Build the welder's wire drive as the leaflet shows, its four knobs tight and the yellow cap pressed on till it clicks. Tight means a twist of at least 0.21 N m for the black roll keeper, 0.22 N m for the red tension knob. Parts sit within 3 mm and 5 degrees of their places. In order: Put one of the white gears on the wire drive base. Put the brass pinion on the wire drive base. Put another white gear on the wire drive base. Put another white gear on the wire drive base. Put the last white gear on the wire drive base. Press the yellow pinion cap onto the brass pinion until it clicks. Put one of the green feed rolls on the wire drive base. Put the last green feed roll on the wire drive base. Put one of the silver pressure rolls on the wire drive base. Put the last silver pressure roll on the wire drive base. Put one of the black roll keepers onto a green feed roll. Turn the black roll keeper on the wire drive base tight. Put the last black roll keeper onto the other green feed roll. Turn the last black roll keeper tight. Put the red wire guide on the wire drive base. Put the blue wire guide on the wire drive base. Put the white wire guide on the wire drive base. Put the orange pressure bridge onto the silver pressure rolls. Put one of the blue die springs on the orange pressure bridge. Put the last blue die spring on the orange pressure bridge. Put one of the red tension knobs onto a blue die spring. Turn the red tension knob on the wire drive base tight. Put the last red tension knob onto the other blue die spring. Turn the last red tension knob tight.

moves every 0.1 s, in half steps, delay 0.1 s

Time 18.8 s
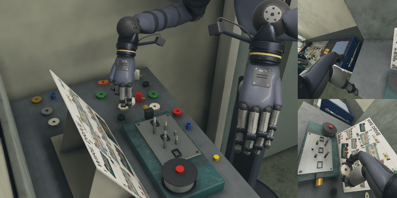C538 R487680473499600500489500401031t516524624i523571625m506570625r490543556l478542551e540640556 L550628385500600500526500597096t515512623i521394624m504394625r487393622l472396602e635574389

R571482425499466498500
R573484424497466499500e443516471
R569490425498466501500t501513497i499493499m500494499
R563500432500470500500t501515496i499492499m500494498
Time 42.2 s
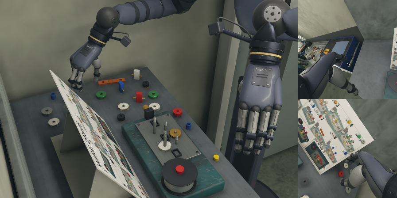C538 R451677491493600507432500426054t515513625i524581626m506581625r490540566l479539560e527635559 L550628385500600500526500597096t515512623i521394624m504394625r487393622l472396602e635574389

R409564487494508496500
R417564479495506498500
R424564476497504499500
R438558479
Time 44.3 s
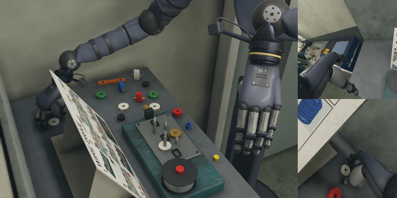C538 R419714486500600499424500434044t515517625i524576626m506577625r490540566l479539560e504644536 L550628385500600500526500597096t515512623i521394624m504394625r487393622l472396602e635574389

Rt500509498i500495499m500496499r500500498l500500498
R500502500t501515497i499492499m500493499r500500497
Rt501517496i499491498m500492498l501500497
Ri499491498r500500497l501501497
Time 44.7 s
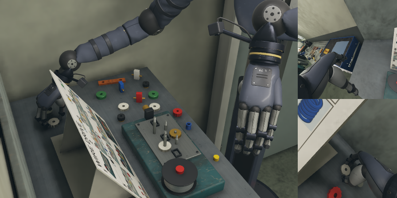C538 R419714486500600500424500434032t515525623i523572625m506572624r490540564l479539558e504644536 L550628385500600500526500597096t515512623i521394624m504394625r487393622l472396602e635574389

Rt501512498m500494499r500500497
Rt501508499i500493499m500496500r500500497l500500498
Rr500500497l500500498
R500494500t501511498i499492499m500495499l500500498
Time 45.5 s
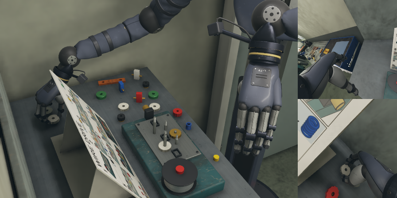C538 R419710486500600500425500434032t515525624i524571625m506571625r491541557l479541552e505643538 L550628385500600500526500597096t515512623i521394624m504394625r487393622l472396602e635574389

R525466542500484500500l500501499
R538464552500476500500e527476552
R549460554500470500500t501511497i499493498m500496498r500502499
R560460547499464498500t502513497i499492498m500495498
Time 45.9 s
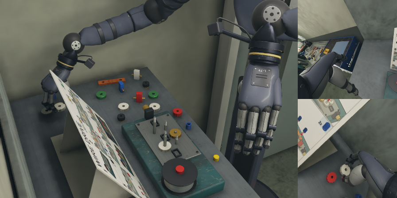C538 R425702495500600500435500424032t515525624i524571625m506572625r490542556l478542551e508638547 L550628385500600500526500597096t515512623i521394624m504394625r487393622l472396602e635574389

R563462535499462498500t502515496m500494498
R565466522499462498500
R566468510500462500500t502516496i499490498m500493498
R568470499499462498500
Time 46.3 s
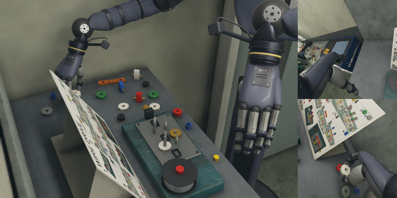C538 R438694502500600500458500409031t515525624i524571625m506571624r490543556l478542551e515632557 L550628385500600500526500597096t515512623i521394624m504394625r487393622l472396602e635574389

R571472489499462498500
R574476480499460498500e521490515
R574478471499460498500e524508501
R573478463499462498500e521510498
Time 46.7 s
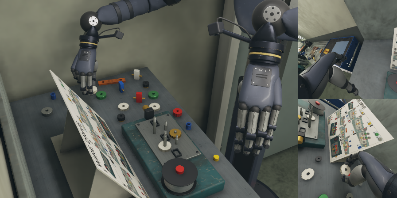C538 R454688500500600500486500401031t515525624i524571625m507571624r490543556l478542551e521628563 L550628385500600500526500597096t515512623i521394624m504394625r487393622l472396602e635574389

R574480454500462500500e510502503
R576482448502462499500e500496504
R579482443501462497500t501514497i499492498m499494499e492496501
R579484439499462498500t502516496i499491498m499493498
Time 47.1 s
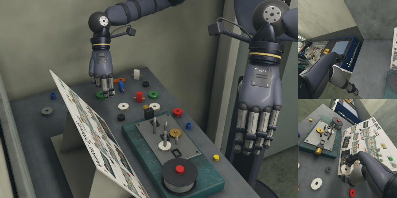C538 R468685491499600500510500401031t515525624i524571625m507571624r490543556l478542551e524629563 L550628385500600500526500597096t515512623i521394624m504394625r487393622l472396602e635575389

R579486434499462498500
R580486430499462498500t502514497m500494499
R581486427499462498500t501512497i499493499m500495499
R583488427500462500500t501513497i499492499
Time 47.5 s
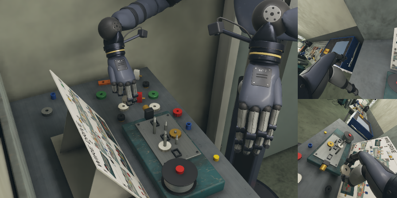C538 R487681476500600500541500409031t516525624i524571625m506571625r490543556l478542551e519629562 L550628385500600500526500597096t515512623i521394624m504394625r487393622l472396602e635574389

R583490427499462498500t501515496i499491498m500494498
R583492427497464499500t501516496m500493498
R584496430497464499500
R583502437500464500500e442516441
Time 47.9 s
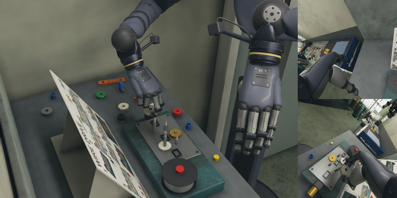C538 R505679460500600500564500424031t515525624i524570625m506571625r490543556l478542551e509632554 L550628385500600500526500597096t515512623i521394624m504394625r487393622l472396602e635574389

R576512448500466500500
R564524462499470498500
R549538476499478498500
R531542490499488498500
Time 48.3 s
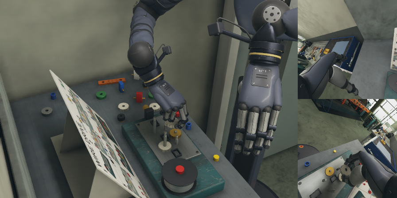C538 R520683451500600501581501441031t515525624i524570625m506571625r490543556l478542551e499636542 L550628385500600500526500597096t515512623i521394624m504394625r487393622l472396602e635574389

R516536498
R506524500497498499500t502514497i499492498m500494498
Rt502511498i499494499m500496499
hold
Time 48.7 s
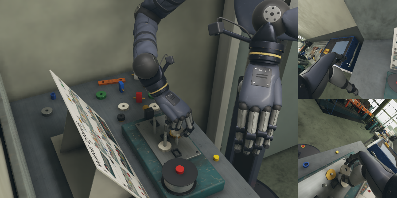C538 R523690450500600500583500444031t515525624i524570625m506571625r490543556l478542551e501639539 L550628385500600500526500597096t515512623i521394624m504394625r487393622l472396602e635574389

hold
R500500500
R499504498
R499508496
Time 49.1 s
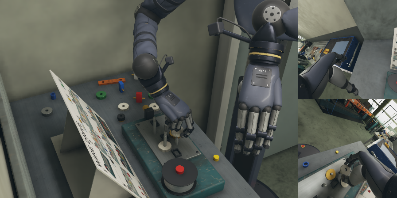C538 R523690450500600500583500444031t516524624i524571626m506571625r490543556l478542551e501639539 L550628385500600500526500597096t515512623i521394624m504394625r487393622l472396602e635574389

R499508496
R499510498
R500510500
R501510502
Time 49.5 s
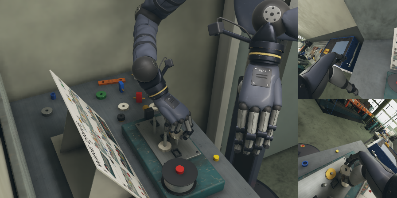C538 R523692449500600500583500444031t516524624i524571626m506571625r490543556l478542551e501640538 L550628385500600500526500597096t515512623i521394624m504394625r487393622l472396602e635574389

R501510502
R501512502
R500512500
R500510500
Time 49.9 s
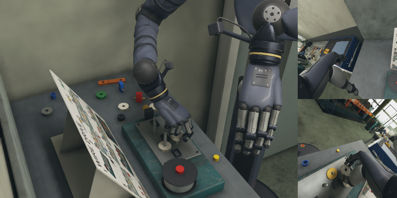C538 R523694450500600500583500444031t516524624i524571626m506571625r490543556l478542551e502640538 L550628385500600500526500597096t515512623i521394624m504394625r487393622l472396602e635574389

R500510500
R500510500
R500510500
R500510500
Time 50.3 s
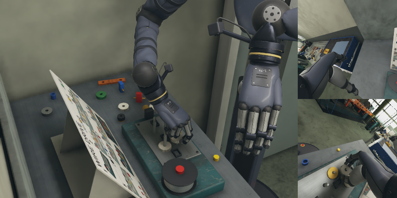C538 R523697449500600500583500444031t516524624i524571626m506571625r490543556l478542551e502641538 L550628385500600500526500597096t515512623i521394624m504394625r487393622l472396602e635574389

R500510500
R500510500
R500512500
R500510500t500507499i499496499m500497499
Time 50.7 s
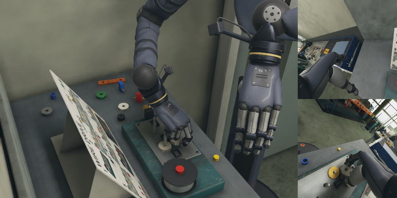C538 R523699449500600500583500444031t516524624i524571626m506571625r490543556l478542551e503641538 L550628385500600500526500597096t515512623i521394624m504394625r487393622l472396602e635574389

Rt500501500i500499500m500499500
Rt500499500i500501500m500501500
Rt500497500i500503500m500503500
Rt500496500i500504500m500504500
hold
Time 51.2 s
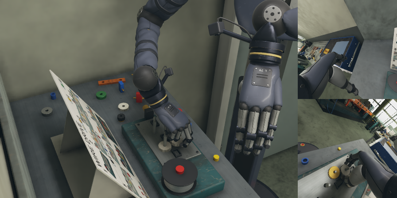C538 R523700449500600500583500444035t516523624i524573626m506573625r490543556l478542551e503641538 L550628385500600500526500597096t515512623i521394624m504394625r487393622l472396602e635574389

Rt500496500m500501500
hold
Rt500497500
Rr500498502l500499502
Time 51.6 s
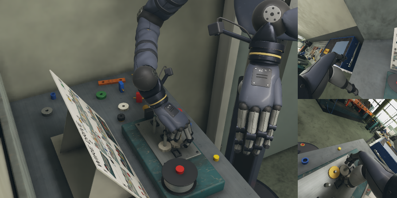C538 R523700449500600500583500444041t516520624i524576626m506575625r490543556l478542551e503641538 L550628385500600500526500597096t515512623i521394624m504394625r487393622l472396602e635574389

Rt499499500r500499504l500499503
Rt499500500r500497504l501497504
Rr500499506l501499505
R500494500r500499503e504504500
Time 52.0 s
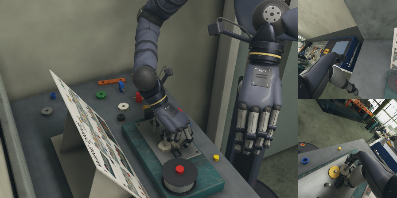C538 R523700449500600500583500444042t515518624i524576626m506575625r490541559l478540554e503641538 L550628385500600500526500597096t515512623i521394624m504394625r487393622l472396602e635574389

R500478500r500500502l500500503
R499458503t500494500i500506500m500506500r500500502
R496442506500496500500l500500502
R487434516500492500500r500500502
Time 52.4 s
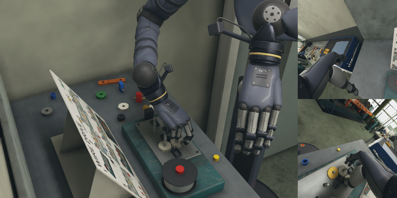C538 R523695450500600500583499444044t515517624i524577626m506576625r490540563l478539558e502641539 L550628385500600500526500597096t515512623i521394624m504394625r487393622l472396602e635574389

R473434534500482500500r500500502
R461442554502472499500e463448527
R452454564502466499500e469446531
R448468570502464499500e476448533
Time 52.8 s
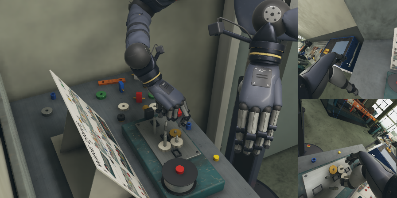C538 R517682456500600500589500455054t515512624i524582626m506581625r490540566l478539559e495632543 L550628385500600500526500597096t515512623i521394624m504394625r487393622l472396602e635574389

R446480571501464502500
R446490571501464502500
R444498571502464499500
R444506571502464499500
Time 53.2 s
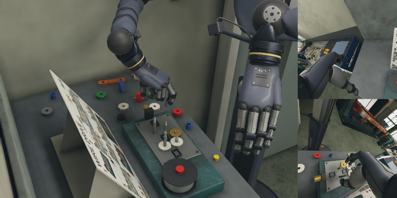C538 R506676471500600499598500480054t515512624i524582626m506581625r490540566l478539559e491622549 L550628385500600500526500597096t515512623i521394624m504394625r487393622l472396602e635574389

R444514571502462499500
R444524571501462502500
R446532571501464502500
R446542571503464501500
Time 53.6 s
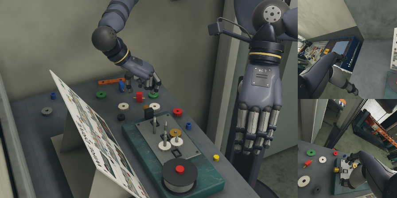C538 R494679486500600500600500507054t515512624i524582626m506581625r490540566l478539559e491615554 L550628385500600500526500597096t515512623i521394624m504394625r487393622l472396602e635574389

R447554568502464499500
R450562565500466500500
R457568555501472502500
R467566543501478502500
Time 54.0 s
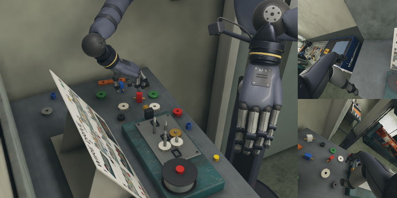C538 R483690500501600500595500532054t515512624i524582626m506581625r490540566l478539559e489612554 L550628385500600500526500597096t515512623i521394624m504394625r487393622l472396602e635574389

R479560528501486502500
R487550516501492502500
R495536509501496502500
R499522503500498500500
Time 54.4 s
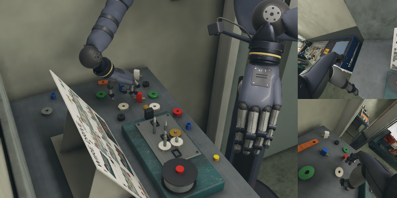C538 R478703507500600500590500543054t515512624i524582626m506581625r490540566l478539559e488614551 L550628385500600500526500597096t515512623i521394624m504394625r487393622l472396602e635574389

hold
hold
hold
R503514501t500502500i500499500
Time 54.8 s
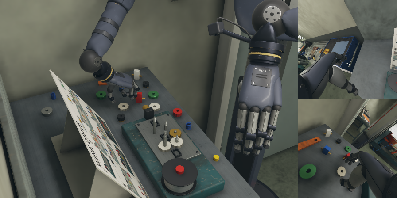C538 R478706507500600500590500544054t515512624i524582626m506581625r490540566l478539559e487616550 L550628385500600500526500597096t515512623i521394624m504394625r487393622l472396602e635574389

R503526501t500507500i499497500m500497500r500500499l501500499
R502532499t500502500i500497500m500498500r499500500l501500500
R500530500t500505500m500497500r500500499
R500526500500498500500t500501500i500497500m500497500r500500501
